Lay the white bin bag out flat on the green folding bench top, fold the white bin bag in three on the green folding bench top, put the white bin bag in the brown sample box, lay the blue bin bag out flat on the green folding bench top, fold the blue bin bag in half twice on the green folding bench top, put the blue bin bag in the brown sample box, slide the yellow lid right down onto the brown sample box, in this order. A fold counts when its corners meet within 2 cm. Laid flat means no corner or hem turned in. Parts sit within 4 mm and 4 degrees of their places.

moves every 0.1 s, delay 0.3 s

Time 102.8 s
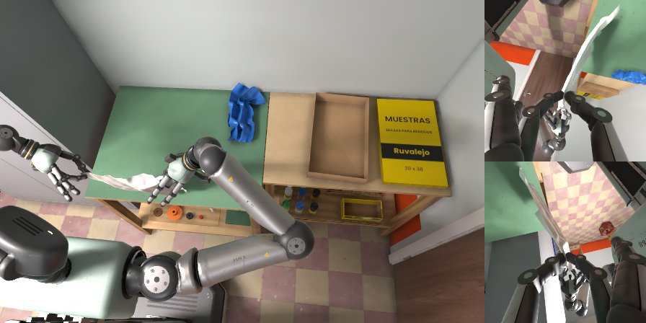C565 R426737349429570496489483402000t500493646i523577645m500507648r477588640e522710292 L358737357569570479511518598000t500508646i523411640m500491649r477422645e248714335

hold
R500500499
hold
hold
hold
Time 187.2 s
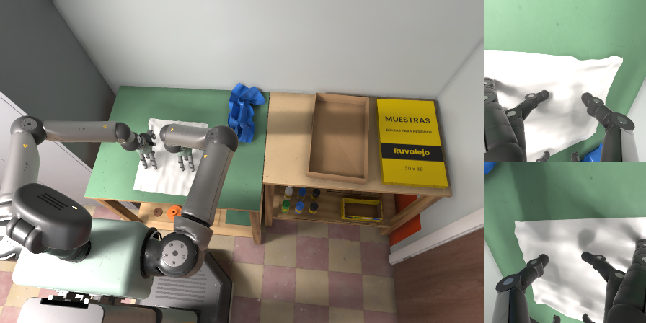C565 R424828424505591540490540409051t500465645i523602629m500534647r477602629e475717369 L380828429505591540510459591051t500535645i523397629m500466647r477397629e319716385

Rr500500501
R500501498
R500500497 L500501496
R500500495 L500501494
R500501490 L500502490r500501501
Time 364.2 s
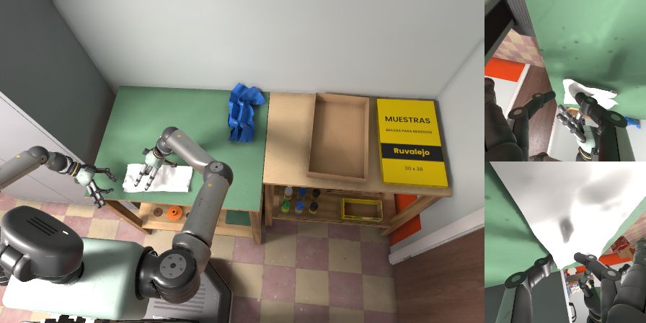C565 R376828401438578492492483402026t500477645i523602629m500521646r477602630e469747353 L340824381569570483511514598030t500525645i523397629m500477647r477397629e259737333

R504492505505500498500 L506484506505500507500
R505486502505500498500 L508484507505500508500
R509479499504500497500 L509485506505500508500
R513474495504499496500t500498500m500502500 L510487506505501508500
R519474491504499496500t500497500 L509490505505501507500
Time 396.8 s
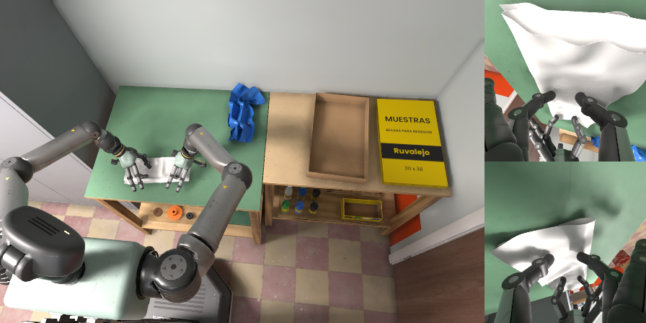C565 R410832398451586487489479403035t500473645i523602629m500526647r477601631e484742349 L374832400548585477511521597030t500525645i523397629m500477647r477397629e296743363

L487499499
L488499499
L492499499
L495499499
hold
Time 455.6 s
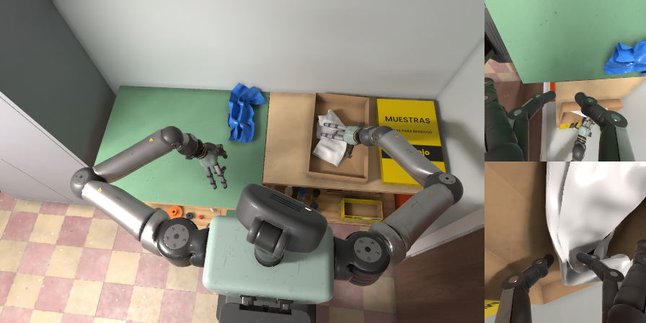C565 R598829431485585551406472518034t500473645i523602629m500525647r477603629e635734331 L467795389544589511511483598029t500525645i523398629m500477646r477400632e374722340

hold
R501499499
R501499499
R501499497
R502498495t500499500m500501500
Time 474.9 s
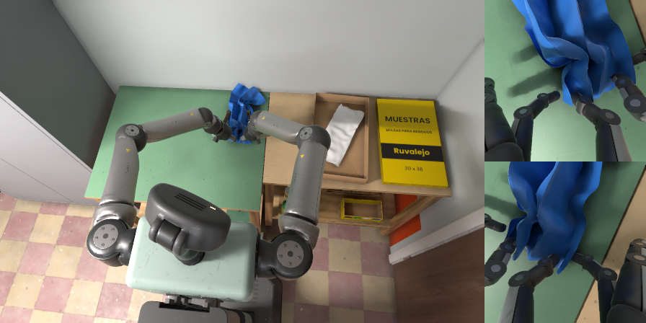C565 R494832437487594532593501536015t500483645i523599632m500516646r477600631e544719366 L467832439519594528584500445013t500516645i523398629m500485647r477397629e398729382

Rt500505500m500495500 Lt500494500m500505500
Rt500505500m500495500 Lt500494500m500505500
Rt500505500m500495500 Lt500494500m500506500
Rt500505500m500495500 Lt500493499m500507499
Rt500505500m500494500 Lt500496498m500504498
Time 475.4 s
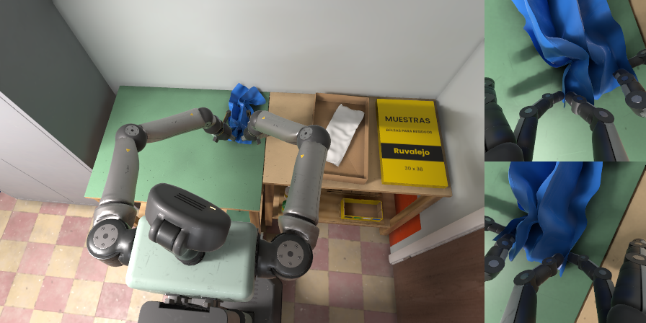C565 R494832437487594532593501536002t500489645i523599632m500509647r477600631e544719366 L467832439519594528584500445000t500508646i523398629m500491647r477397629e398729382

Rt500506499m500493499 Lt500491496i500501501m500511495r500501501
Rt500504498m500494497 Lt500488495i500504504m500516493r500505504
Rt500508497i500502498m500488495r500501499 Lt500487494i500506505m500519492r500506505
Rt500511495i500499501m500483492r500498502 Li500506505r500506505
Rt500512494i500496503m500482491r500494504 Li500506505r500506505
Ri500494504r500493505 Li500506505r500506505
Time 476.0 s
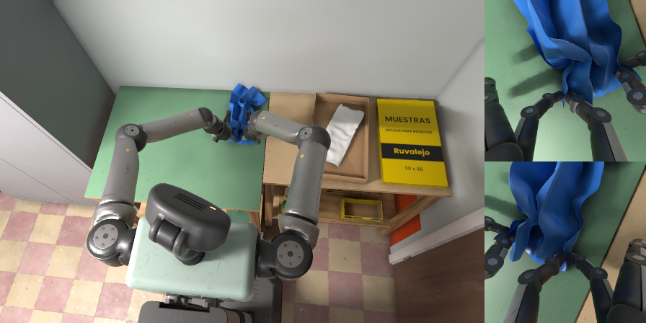C565 R494832437487594532593501536000t500492646i523599633m500507648r477600631e544719366 L467832439519594528584500445000t500507647i523399631m500491648r477400632e398729382

Ri500494504r500494505 Li500507505r500507505
Rt500512495i500493504r500493504
Ri500493504r500493504
Ri500493504r500493504 Li500504503r500503502
Ri500493504r500493504 Li500505503r500504502
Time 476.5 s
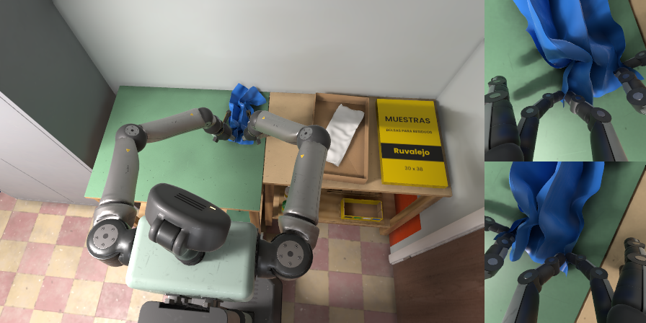C565 R494832437487594532593501536000t500492646i523592638m500507648r477593637e544719366 L467832439519594528584500445000t500508647i523409639m500491648r477409639e398729382

Ri500493504r500493504 Li500504502r500503502
Ri500494503r500494503 Li500500499r500502501
Ri500495502 Li500501500r500503501
R500498498r500497501 Li500504502r500501501
R500496497 L499496498i500506503r500502501
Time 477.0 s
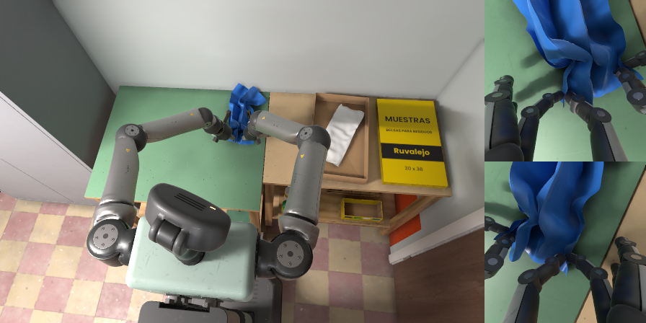C565 R494832437487594532593501536000t500492646i523581644m500507648r477581644e544719366 L467832439519594528584500445000t500508647i523416642m500491648r477414642e398729382

R500493497 L499492496r500502501
R501488495 L499488494i500504502r500499499
R502483491500501500500 L497483492i500503501r500501500
R503479487501502500500 L494479489501498499500
R504476484502503500500 L491477486502497499500r500503501
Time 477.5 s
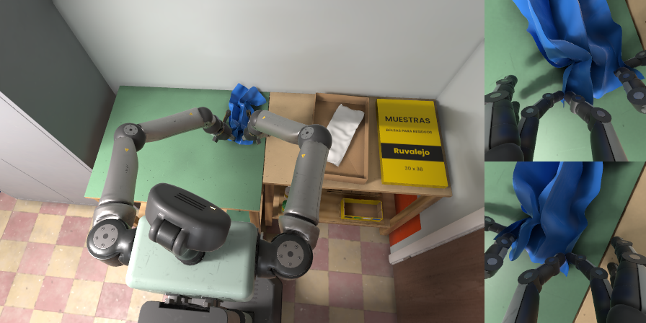C565 R494830436487594532593501536000t500492646i523577645m500507648r477578645e544718366 L467830438519594528584500445000t500508647i523420644m500491648r477418644e397728382

R506475480503505500500 L486474483503495499500r500503501
R507474478503506501500 L484474481503494499500r500503501
R508474477503507501500 L483474481502493498500r500503501
R508475478502508502500 L483475482501493497500
R506478482500508504500 L486477485499492496500
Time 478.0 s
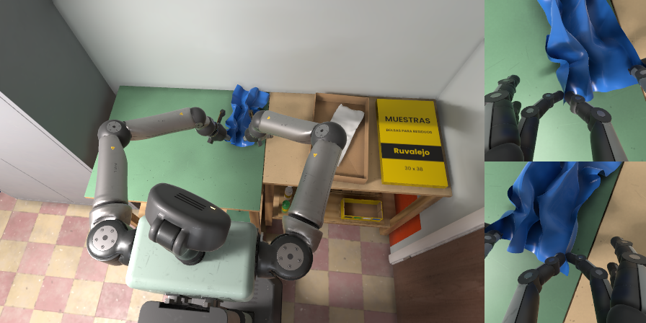C565 R497818428489593536595500530000t500492646i523577645m500507648r477578645e553710363 L462818432519593533587500450000t500508647i523423645m500491648r477420644e388721381

R505479486498509506500 L489479488496491495500
R504481490495510509500 L492482492493490493500
R504483492493511510500e512495491 L494484494491489492500
R503483494492511511500e513496490 L494484495490488491500
R503484494492511512500e513499490 L494483495490488491500t500487494
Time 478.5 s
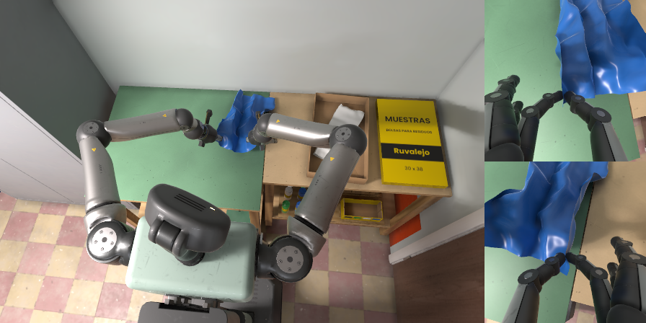C565 R501806418488592538599507514000t500492646i523577645m500507648r477578645e564702356 L454805424520592534593493465000t500507647i523423645m500491648r477422645e374715378

R503485494492512512500 L494484495490489491500
R503484494493512511500 L495484495490489491500
R503483494493511511500 L495484495489489490500
R503484494492511512500 L495484495489489490500
R503484494492511512500 L494484495490489491500
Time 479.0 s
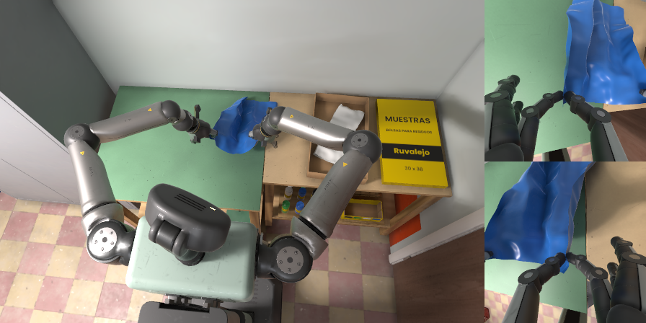C565 R502797415476593528595528489000t500492646i523577645m500507648r477578645e572701350 L452797421530593523595472489000t500507647i523423645m500491648r477422645e366714374

R503485493492511511500 L494485495490488491500
R503484493493511511500 L494485495490488491500
R503485493493512512500 L494484495490489490500
R503484494492512512500 L494484495490489490500
R503485494492511511500 L495485495490489491500
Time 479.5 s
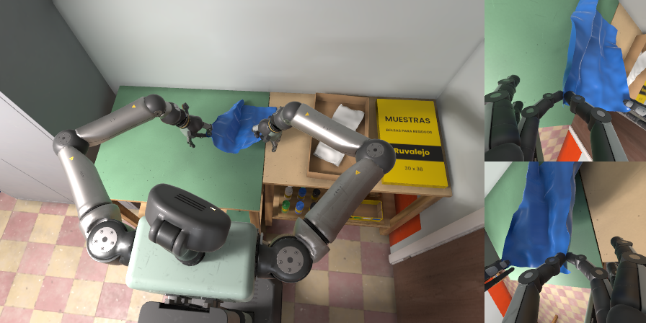C565 R504789412461590522582544464000t500493646i523577645m500507648r477578645e580702343 L449789419542590513588456517000t500507647i523423645m500491648r477422645e358715370

R503485494492511511500 L495485495490489491500
R503485493493511512500 L495485494490489491500
R503483493493511512500 L494483494490488491500
R503482493492512511500 L495482494489488491500
R502481493491512510500 L495480494489489492500
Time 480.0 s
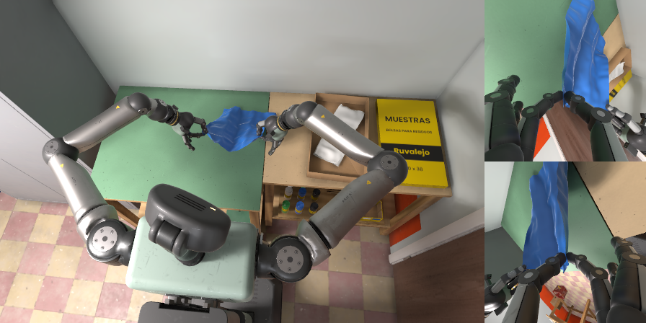C565 R505781410449584519564552443000t500493646i523577645m500508648r477578645e587705336 L447781416554584508574448542000t500507647i523423645m500491648r477422645e349718365

R501477494490511509500m500481491 L495477495489489494500e492495494
R500473495489511507500 L496474496488488496500
R500471495488511505500 L497471496487488497500
R500470495488511505500 L497469495486489497500
R500469495488512505500e499489498 L497469495487489498500
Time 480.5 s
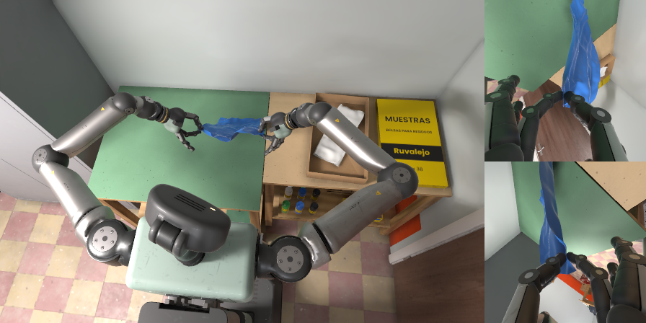C565 R506769406437575519536550421000t500493646i523577645m500508648r477578645e593707328 L444769414565576505552450569000t500507647i523423645m500491648r477422645e343718359

R500469495487512505500 L497470495487488498500
R499468494487511506500 L497469495487488498500
R499469494488511506500 L497469495487489498500
R500470495488511505500 L498469495487489498500
R500474495489510504500 L498473496488490498500
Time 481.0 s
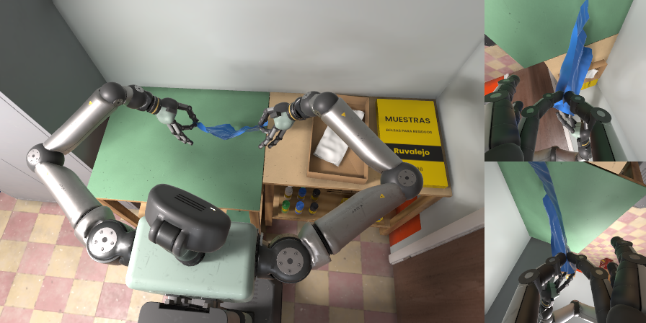C565 R506754405434574516514533407000t500493646i523577645m500508648r477578645e593703326 L443754412568573502534467588000t500507646i523423645m500491648r477422645e342713358

R500477496491508504500 L498477496490492498500
R500483497494506503500 L498484496493495499500
R500490497496504502500 L499490498496497500500
R500496498 L499496499498498500500
hold
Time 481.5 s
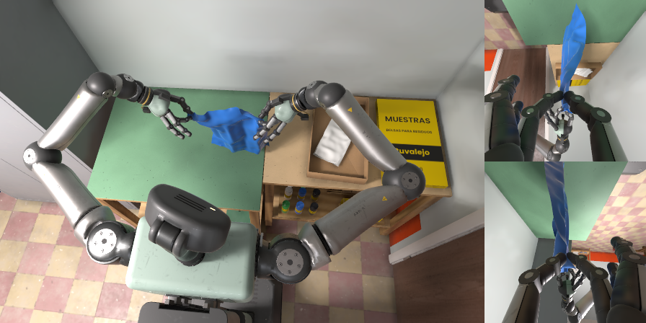C565 R506738403431571514491511401000t500493646i523577645m500508649r477578645e593700325 L441738410571571499513489598000t500507646i523423645m500491648r477422645e342709358

R499499499
hold
L500499498
hold
hold
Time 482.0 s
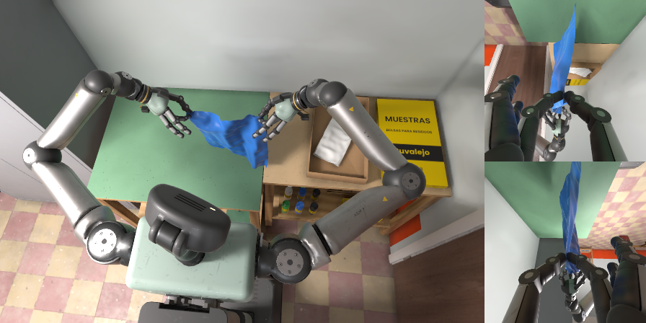C565 R506737402430570514489509401000t500493646i523577645m500508649r477578645e593699324 L441737410571571498511491599000t500507646i523423645m500491648r477422645e342709358

hold
hold
hold
hold
hold
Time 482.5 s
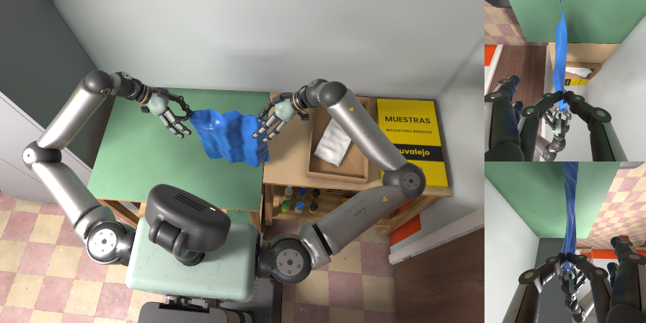C565 R506737402430570514489509401000t500493646i523577645m500508649r477578645e593699324 L441736410571571498511491599000t500507646i523423645m500491648r477422645e342709358

hold
hold
hold
hold
hold
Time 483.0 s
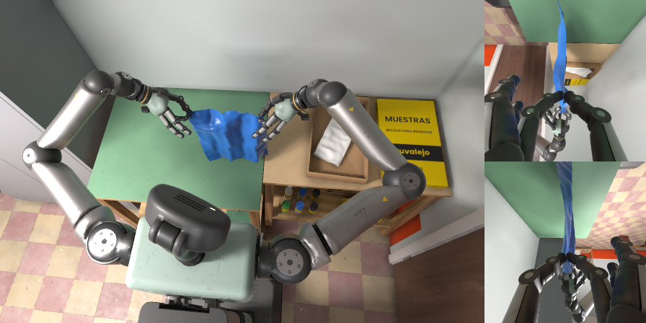C565 R506737402430570514489509401000t500493646i523577645m500508649r477578645e593699324 L441736410571571498511491599000t500507646i523423645m500491648r477422645e342709358

hold
hold
hold
hold
hold
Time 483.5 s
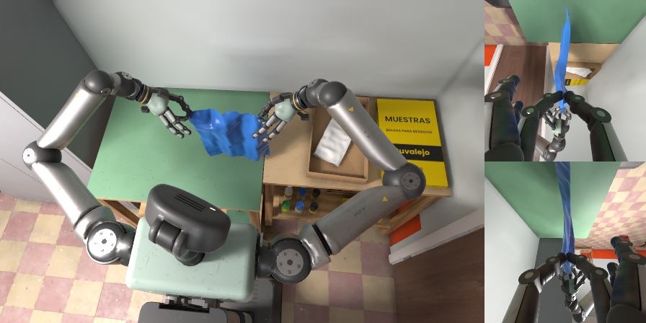C565 R506737402430570514489509401000t500493646i523577645m500508649r477578645e593699324 L441736410571571498511491599000t500507646i523423645m500491648r477422645e342709358

hold
B499502500
B497509500
B494520500
B491532500
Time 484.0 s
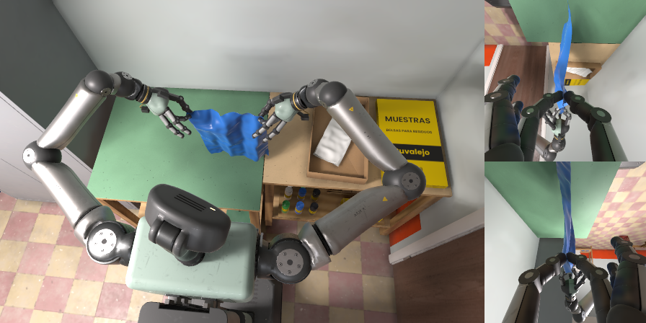C565 R506737402430570514489509401000t500493646i523577645m500508649r477578645e593699324 L441736410571571498511491599000t500507646i523423645m500491648r477422645e342709358

R493498498500500499500 B487543500
B485551500
B483557499
B482560499
B482558500
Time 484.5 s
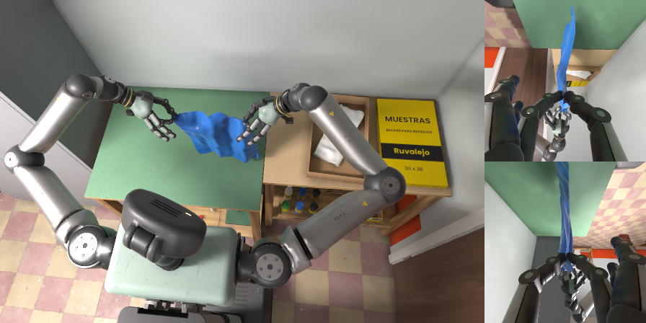C565 R490737399430570514489509401000t500493646i523577645m500508649r477578645e579699322 L425736406571571498511491599000t500507646i523423645m500491648r477422645e328709355

B483555500
B486549500
B489539500
B491529500
B495517500
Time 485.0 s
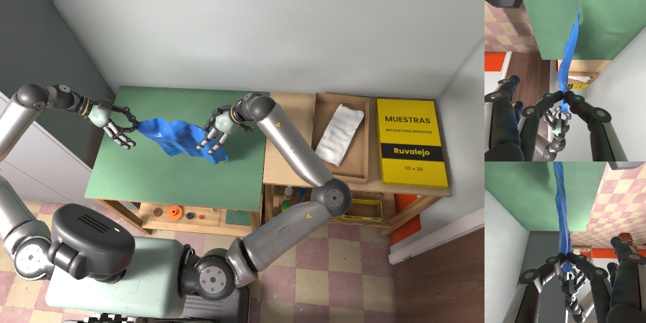C565 R460737393430571514489509401000t500493646i523577645m500508649r477578645e547699315 L395736401571570498511491599000t500507646i523423645m500491648r477422645e296709349

hold
hold
hold
hold
hold
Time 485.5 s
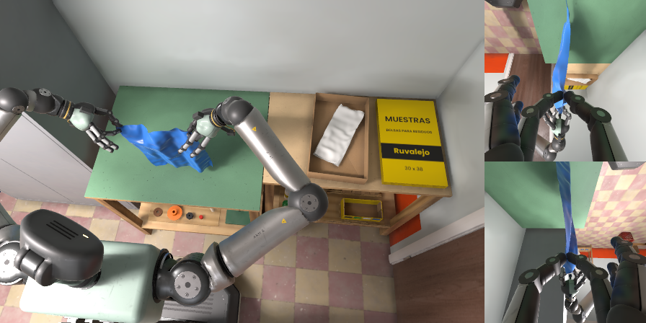C565 R446737391431571514489509401000t500493646i523577645m500508649r477578645e533699313 L381736398571570498511491599000t500507646i523423645m500491648r477422645e283709347

hold
hold
hold
hold
hold
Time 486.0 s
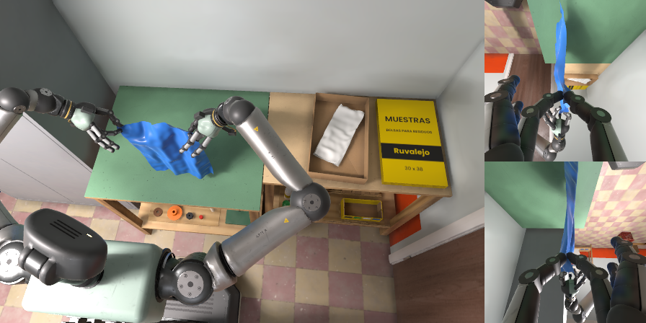C565 R446737391430570514489509401000t500493646i523577645m500508649r477578645e533699313 L381736398571570498511491599000t500507646i523423645m500491648r477422645e283709347

hold
hold
hold
hold
hold
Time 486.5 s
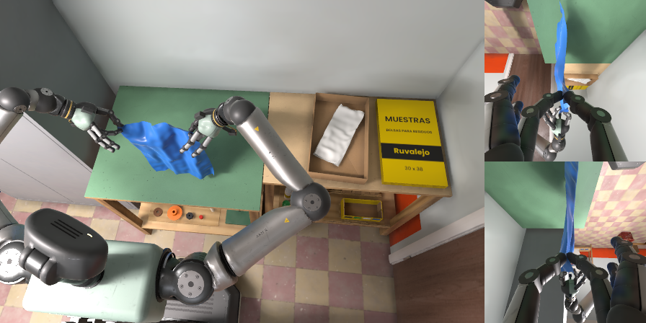C565 R447737391430570514489509401000t500493646i523577645m500508649r477578645e533699313 L382736398571571498511491599000t500507646i523423645m500491648r477422645e283709347

hold
hold
hold
hold
hold
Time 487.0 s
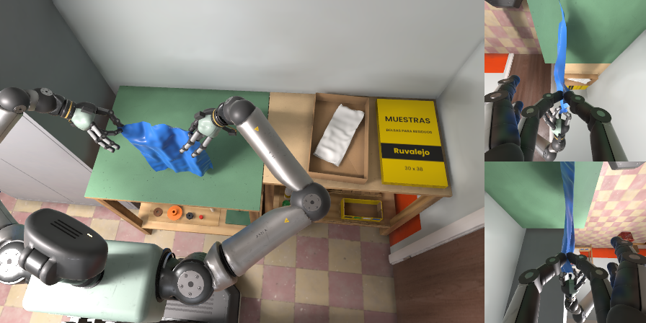C565 R447737391430570514489509401000t500493646i523577645m500508649r477578645e533699313 L382736398571571498511491599000t500507646i523423645m500491648r477422645e283709347

hold
hold
hold
hold
hold
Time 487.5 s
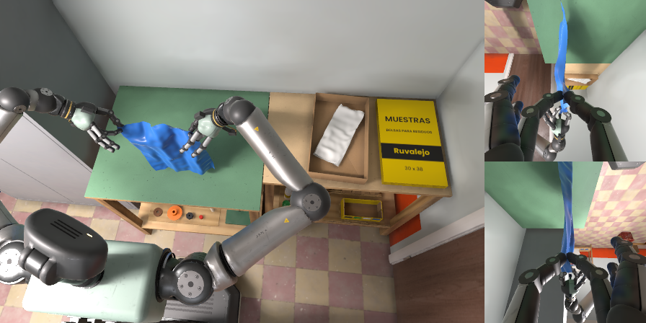C565 R447737391430570514489509401000t500493646i523577645m500508649r477578645e533699313 L382736398571571498511491599000t500507646i523423645m500491648r477422645e283709347

hold
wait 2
R500499498 L499499498
R499499493499500500500 L499499493499500500500
R498499487498500500500 L498499487498500500500
R497499477497500500500 L496499477497500500500
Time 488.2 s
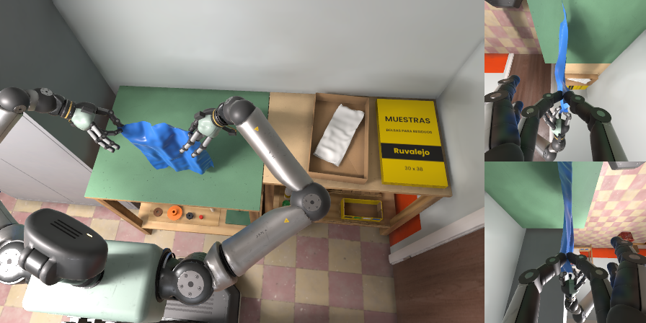C565 R447737391430570514489509401000t500493646i523577645m500508649r477578645e533699313 L382736398571571498511491599000t500507646i523423645m500491648r477422645e283709347

R497499467495500501500 L495499467495500501500
R496500459493500501500 L494500459493500501500
R496500457493500501500 L493499457493500500500
R496500456493499501500 L493500456493500500500
R495500457492499501500 L493500457492501501500
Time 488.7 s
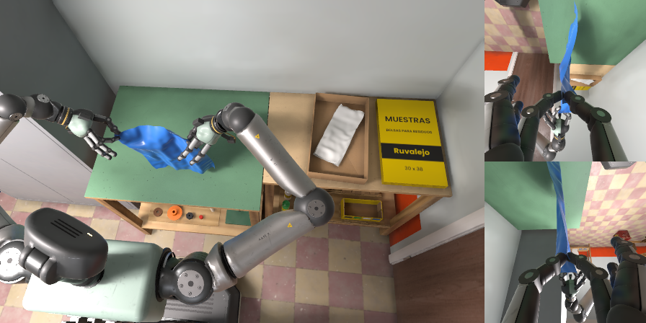C565 R446737384430571511489505401000t500493646i523577645m500508649r477578645e536701309 L381736391571571496511495599000t500507646i523423645m500491648r477422645e279710343

R495500457492500501500 L493500457492501501500
R496500460493500501500e507503479 L493500460493500501500
R497500466494499501500 L495500466494500501500
R497500474496499501500 L496500475496501500500
R498501485497499500500 L498500485497501500500
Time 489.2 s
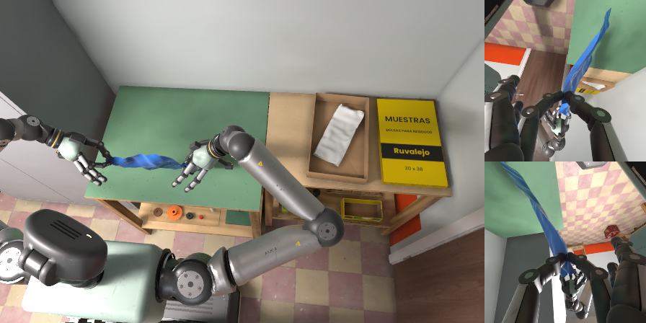C565 R444737358429570501488490401000t500493646i523577645m500508649r477578645e541705297 L377737365570570485511510599000t500507646i523423645m500491648r477422645e270713333

R499501494 L499501494
R500502499 L500503498
R500506499 L500506499
R500512499 L499512498
R500518498 L499518498499500500500e497502495
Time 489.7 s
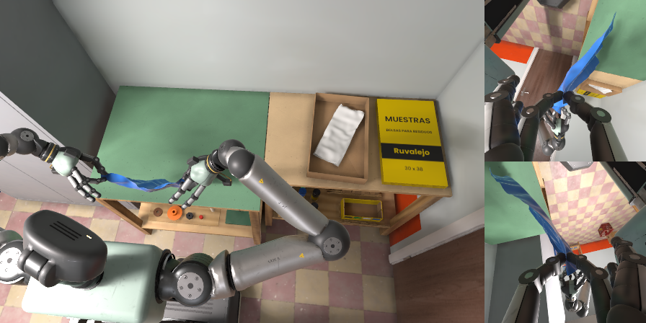C565 R443737346429570496489483402000t500493646i523577645m500508649r477578645e543706291 L375737354569570481510517598000t500507646i523423645m500491648r477422645e267714327

R500523499499500500500 L500523499e496505497
R500526499 L500526500e497508498
R500528500 L500528500
R500529499 L500529499
R500528499499501500500 L500528499500500500500
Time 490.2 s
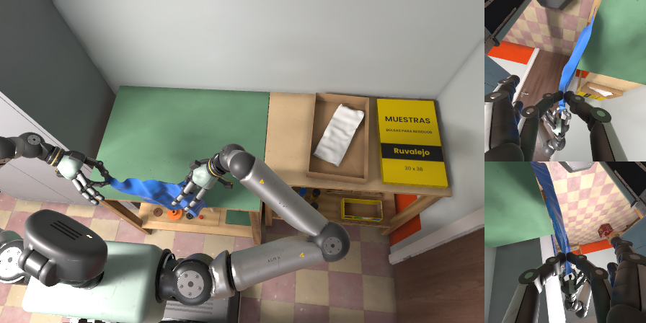C565 R443745346429570495490482402000t500493646i523577645m500508649r477578645e544709291 L375745353569570479511518598000t500507646i523423645m500491648r477422645e266716326

R500528499 L499528499499500500500
R500528500 L499528499
R500528499500500500500 L500528499
R500527499 L500528499
R500528499499500500500 L500528499499500500500
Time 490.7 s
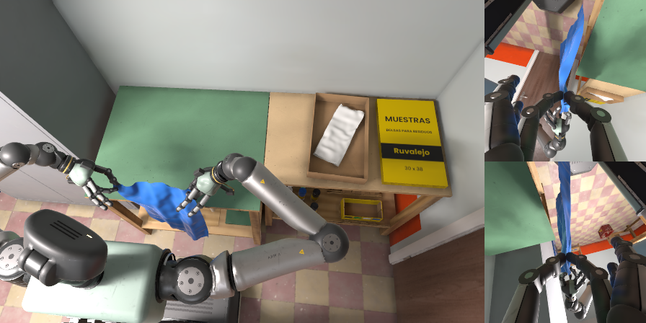C565 R443761346428569494489481403000t500493646i523577645m500508649r477578645e544713291 L375761354569569479511519598000t500507646i523423645m500491648r477422645e265720324

R500528499 L500528499
R500528499e499504505 L499528500499499501500
R500527500499502500500 L499527500499498501500
R500527500497503500500 L500528499498497501500
R500528499496504499500 L500528499497496501500
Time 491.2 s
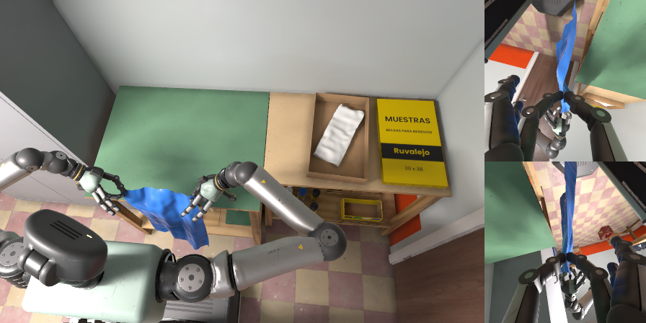C565 R443777346428569493490479403000t500493646i523577645m500508649r477578645e544718292 L375777354569569477511520597000t500507646i523423645m500491648r477422645e265726324

R500528500496504499500 L500528500496496502500
R500528499495505500500 L500528500495495502500
R501528500495505500500 L500528500495495502500e503507503
R500528500495505499500 L500527500495495502500
R500527500495506499500 L500527500495495502500
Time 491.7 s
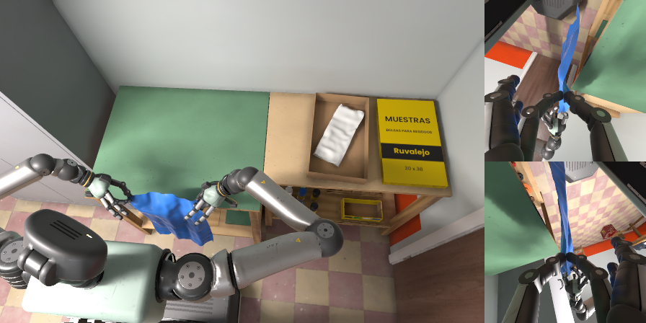C565 R443792346428569493485475404000t500493646i523577645m500508649r477578645e543722296 L375791354569569478506525597000t500507646i523423645m500491648r477422645e266731326

R500526501495506500500 L500527500495494502500
R500525502494506499500 L500525502495493502500
R501522505492508499500e495505513 L501521505493492502500
R501517507491509499500e496504509 L500517507492491503500
R501508505495506500500e497505507 L500509505495494502500
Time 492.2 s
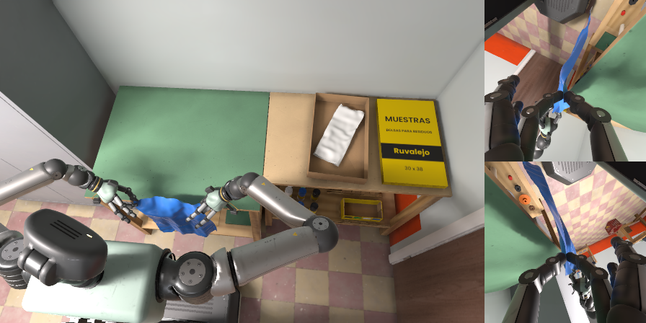C565 R443809347428569493475464410000t500493646i523577645m500508649r477578645e541727299 L375809355568569477495536593000t500507646i523423645m500491648r477422645e269736328

L500503501
R500499499 L500499498500499500500
L500499498
hold
hold
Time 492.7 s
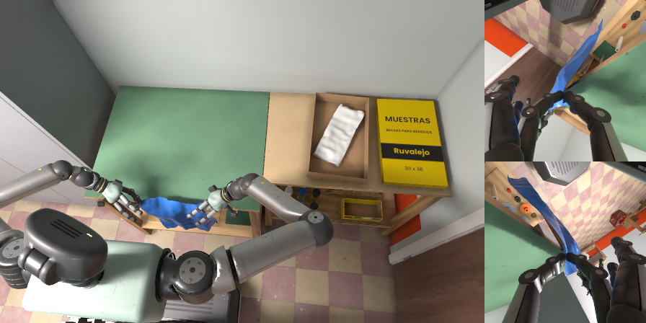C565 R443817350428569493465455418000t500493646i523577645m500508649r477578645e540730303 L376816358569569478483545588000t500507646i523423645m500491648r477422645e271740329

R500499500
R500499500
hold
R499500500
hold
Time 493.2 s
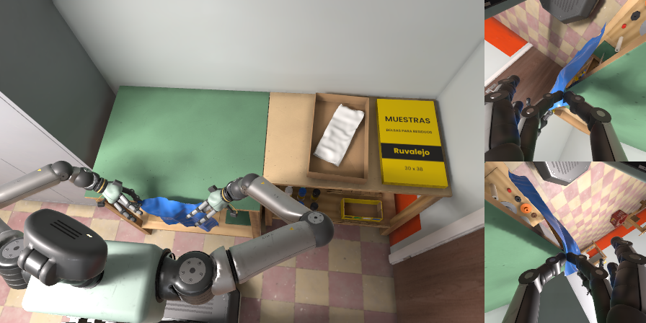C565 R443817350428569493465455418000t500493646i523577645m500508649r477578645e540730303 L376816357569569478483545588000t500507646i523423645m500491648r477422645e270740329

R500499499
hold
R500500500499501499500 L500500500
R501504505495506499500 L501504505495495502500
R501508511490511499500 L501508511490490503500
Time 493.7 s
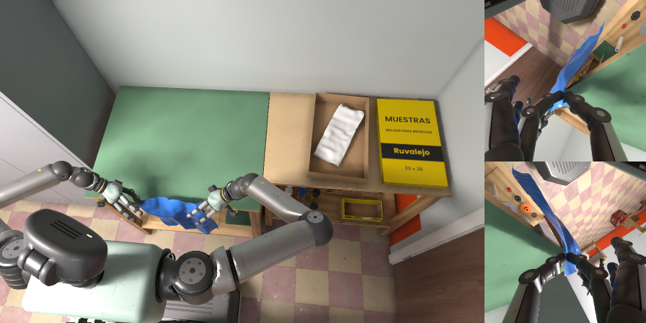C565 R443817350428569493465455418000t500493646i523577645m500508649r477578645e540730303 L376816357569569478483545588000t500507646i523423645m500491648r477422645e270740329

R501511513488513499500 L502511514488487504500
R502512514488513499500 L502511514488486504500
R502511514488513500500 L502510514489487504500
R502510515488513500500 L502510515490487504500
R502507517490511499500 L502508516491489503500
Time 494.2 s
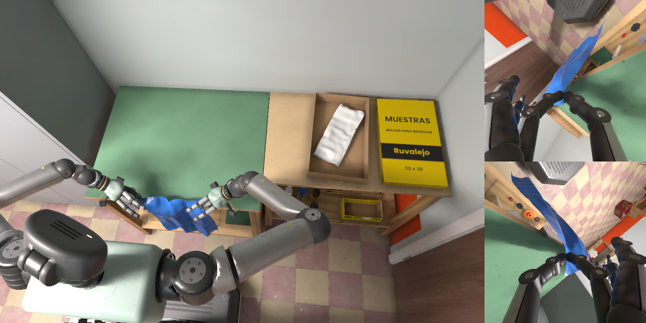C565 R443819354428569494455448427000t500493646i523577645m500508649r477578645e538732306 L376819361569569478473552581000t500507646i523423645m500491648r477422645e273742332

R502505519492510499500 L502506519492489502500
R503503522494509499500 L503503522494491502500
R503501524495509500500 L503501524495492502500e512501514
R503500525495508500500 L503500525495492501500
R503500525495507500500e490500516 L503500525496492501500
